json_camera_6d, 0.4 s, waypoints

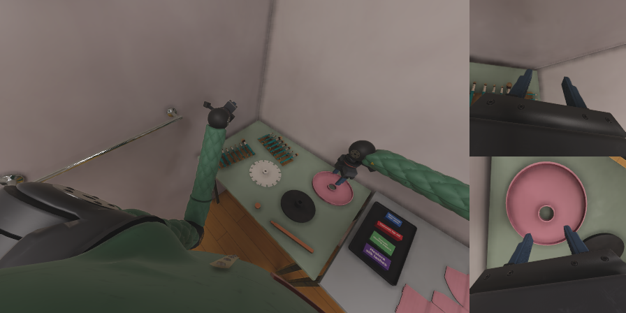R 534 109 818, 0 64 77, -22 75 -63, 62. L -26 -246 808, 18 -46 87, 66 -60 -46, 60. Base. Camera 1566, -1 -64 -77
{"right": {"position": [0.534, 0.109, 0.818], "rotation": [0.975, 0.168, -0.144, -0.221, 0.748, -0.625], "gripper": 0.062}, "left": {"position": [-0.026, -0.246, 0.808], "rotation": [-0.730, -0.655, -0.193, 0.658, -0.599, -0.455], "gripper": 0.060}, "base": [0.000, 0.000, 0.000]}

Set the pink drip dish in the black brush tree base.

{"right": {"position": [0.547, 0.146, 0.856], "rotation": [0.894, 0.343, -0.288, -0.449, 0.689, -0.569], "gripper": 0.062}, "left": {"position": [-0.026, -0.246, 0.808], "rotation": [-0.730, -0.655, -0.193, 0.658, -0.600, -0.456], "gripper": 0.060}, "base": [0.000, 0.000, 0.000]}
